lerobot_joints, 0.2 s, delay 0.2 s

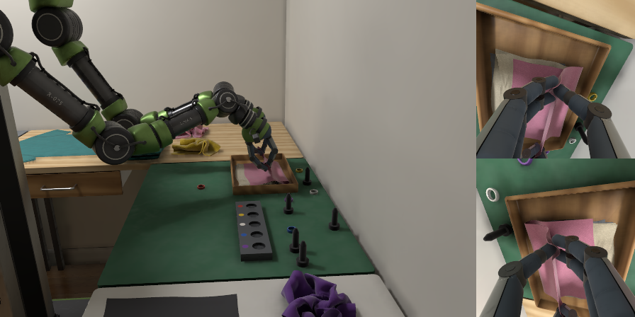R joints -27 34 73 -26 -58 -150, 723 41 70, 25 0 -97, -97 0 -25, 0, tips 0 -7 146, 12 4 147, -12 4 148. L joints -4 24 89 -10 -60 -165, 723 193 70, 24 -1 -97, 96 15 24, 0, tips 0 6 146, 12 -5 148, -12 -5 147. Torso joints 554. Base. Camera 589 -1149 509, 4 94 -33, 100 -5 -2
{"right_j1.pos": -26.9, "right_j2.pos": 33.8, "right_j3.pos": 73.3, "right_j4.pos": -25.8, "right_j5.pos": -58.5, "right_j6.pos": -149.5, "right_grip.pos": 0, "right_thumb_x.pos": 0.0, "right_thumb_y.pos": -7.4, "right_thumb_z.pos": 146.0, "right_index_x.pos": 11.5, "right_index_y.pos": 3.9, "right_index_z.pos": 147.4, "right_middle_x.pos": -11.5, "right_middle_y.pos": 4.3, "right_middle_z.pos": 147.6, "left_j1.pos": -4.2, "left_j2.pos": 24.4, "left_j3.pos": 88.9, "left_j4.pos": -10.3, "left_j5.pos": -60.1, "left_j6.pos": -165.3, "left_grip.pos": 0, "left_thumb_x.pos": 0.0, "left_thumb_y.pos": 5.6, "left_thumb_z.pos": 145.5, "left_index_x.pos": 11.5, "left_index_y.pos": -4.9, "left_index_z.pos": 148.0, "left_middle_x.pos": -11.5, "left_middle_y.pos": -4.9, "left_middle_z.pos": 146.8, "t1.pos": 554.5, "forward.pos": 0.0, "left.pos": 0.0, "turn_left.pos": 0.0}

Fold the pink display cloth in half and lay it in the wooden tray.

{"right_j1.pos": -27.0, "right_j2.pos": 33.2, "right_j3.pos": 73.6, "right_j4.pos": -25.7, "right_j5.pos": -58.5, "right_j6.pos": -149.4, "right_grip.pos": 0, "right_thumb_x.pos": 0.0, "right_thumb_y.pos": 7.7, "right_thumb_z.pos": 138.5, "right_index_x.pos": 11.5, "right_index_y.pos": -8.5, "right_index_z.pos": 141.7, "right_middle_x.pos": -11.5, "right_middle_y.pos": -8.6, "right_middle_z.pos": 141.6, "left_j1.pos": -4.2, "left_j2.pos": 23.5, "left_j3.pos": 89.5, "left_j4.pos": -10.5, "left_j5.pos": -59.8, "left_j6.pos": -165.1, "left_grip.pos": 0, "left_thumb_x.pos": 0.0, "left_thumb_y.pos": -8.7, "left_thumb_z.pos": 138.7, "left_index_x.pos": 11.5, "left_index_y.pos": 8.6, "left_index_z.pos": 141.9, "left_middle_x.pos": -11.5, "left_middle_y.pos": 5.6, "left_middle_z.pos": 142.0, "t1.pos": 554.5, "forward.pos": 0.0, "left.pos": 0.1, "turn_left.pos": 0.0}
